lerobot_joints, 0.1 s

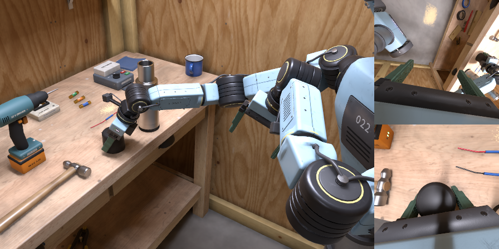R joints 57 33 -39 53 -148 69 33, 663 -439 25, 46 -23 -86, -43 -90 1, 72. L joints 94 4 -78 115 -100 89 162, 305 -110 215, 23 -29 -93, 73 -58 36, 109. Torso joints 310. Camera 617 541 728, -18 -81 -56, -98 21 1
{"right_j1.pos": 56.7, "right_j2.pos": 32.7, "right_j3.pos": -38.6, "right_j4.pos": 53.2, "right_j5.pos": -147.7, "right_j6.pos": 69.2, "right_j7.pos": 33.1, "right_grip.pos": 65, "left_j1.pos": 93.8, "left_j2.pos": 3.7, "left_j3.pos": -78.1, "left_j4.pos": 115.4, "left_j5.pos": -100.3, "left_j6.pos": 88.8, "left_j7.pos": 162.5, "left_grip.pos": 99, "t1.pos": 310.1}

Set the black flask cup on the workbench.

{"right_j1.pos": 56.6, "right_j2.pos": 32.7, "right_j3.pos": -38.6, "right_j4.pos": 53.1, "right_j5.pos": -147.7, "right_j6.pos": 69.1, "right_j7.pos": 33.1, "right_grip.pos": 87, "left_j1.pos": 93.8, "left_j2.pos": 3.7, "left_j3.pos": -78.1, "left_j4.pos": 115.3, "left_j5.pos": -100.3, "left_j6.pos": 88.8, "left_j7.pos": 162.4, "left_grip.pos": 99, "t1.pos": 310.1}
